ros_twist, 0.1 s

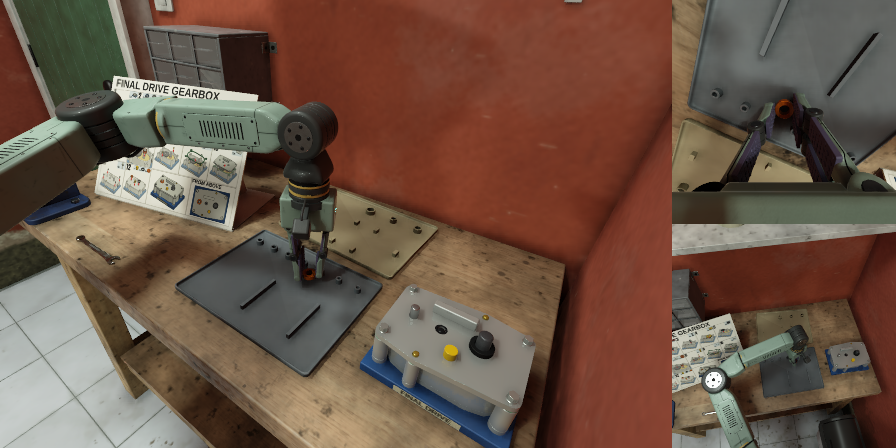R 653 -263 38, -1 0 -100, -38 92 0, 22. Base. Camera 250 -512 432, 76 37 -54, 46 -89 4

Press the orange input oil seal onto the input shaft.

twist: {linear: {x: -0.019, y: -0.069, z: 0.106}, angular: {x: -0.01, y: 0.00, z: -0.09}}
gripper: {position: 0.014}
cmd_vel: {linear: {x: 0.000, y: 0.000}, angular: {z: 0.00}}
